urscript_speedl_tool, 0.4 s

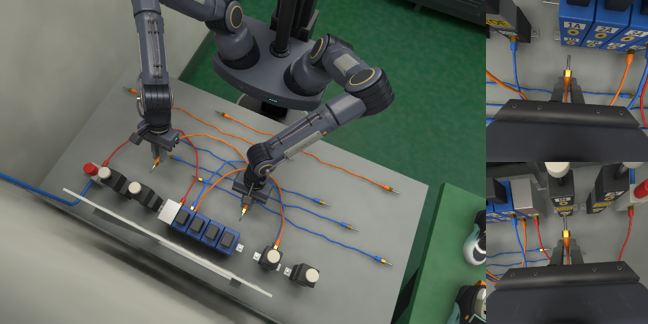R -256 886 346, -17 92 -35, -90 0 44, 13. L 15 971 213, -17 92 -35, -91 0 42, 13. Base. Camera 1060, 0 94 35, 100 0 0

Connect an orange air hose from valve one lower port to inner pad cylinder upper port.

speedl(in_tool([0.009, 0.002, 0.092, -0.01, 0.01, -0.02]), a=5) # right
rq_move(255) # right
speedl(in_tool([0.005, 0.006, 0.097, 0.00, 0.00, 0.04]), a=5) # left
rq_move(255) # left
set_base([0.000, 0.000, 0.000])
